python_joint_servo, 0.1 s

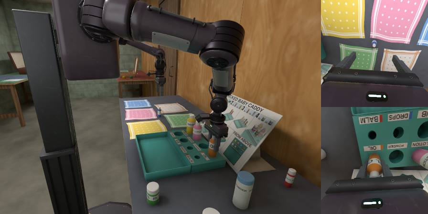R joints 76 35 -110 75 -60 -4 141, 512 -221 86, 0 0 -100, 18 98 0, 37. L joints 96 53 -120 75 -67 10 102, 532 400 202, 0 0 -100, 19 98 0, 110. Torso joints 862. Base. Camera 2 -699 493, 42 85 -32, 90 -44 1
right.servo_j([1.324, 0.608, -1.913, 1.305, -1.052, -0.075, 2.465])
right.gripper.move(0.037)
left.servo_j([1.679, 0.926, -2.090, 1.307, -1.163, 0.174, 1.784])
left.gripper.move(0.110)
torso.move(0.862)
base.move(0.000, 0.000, 0.000)

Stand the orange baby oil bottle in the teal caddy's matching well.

right.servo_j([1.306, 0.594, -1.915, 1.279, -1.037, -0.077, 2.455])
right.gripper.move(0.032)
